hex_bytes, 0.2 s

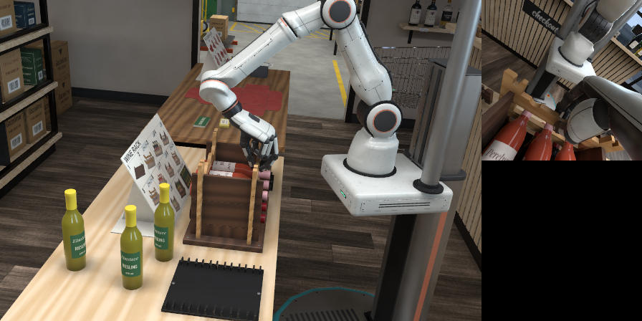R 98 674 1483, 5 100 3, 99 -5 -11, 5, tips 20 53 176, 34 79 178, 6 79 178, -15 61 79, -31 59 72. Base. Camera 897, 3 41 91, 100 -6 0

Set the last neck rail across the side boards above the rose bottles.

800800800800800800FC07DD68289B8278E38607F68C2868800800800800800800800800800
